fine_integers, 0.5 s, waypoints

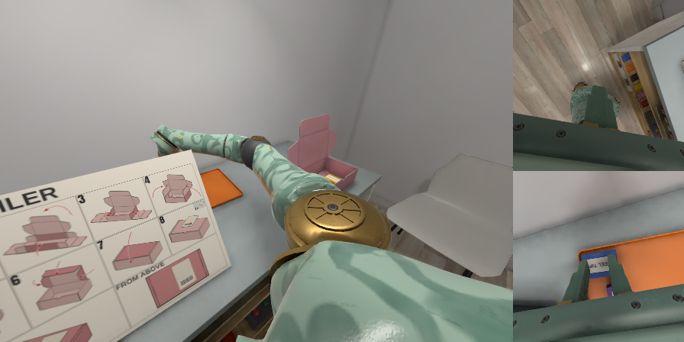R 652 -547 50, 36 -26 -90, -60 -80 -1, 27. L 397 236 158, 18 -1 -98, 27 -96 6, 0. Base. Head -73 31. Camera 161 -86 428, 26 -82 -51, -95 -30 0
65247,-54667,5031,27805,-9359,6545,2746,39654,23642,15764,30665,4301,2705,0,0,0,0,-12690,5357

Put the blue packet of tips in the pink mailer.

65260,-54586,5888,27872,-9409,6459,7831,39648,23641,15755,30665,4301,2704,0,-9,0,0,-12685,5359
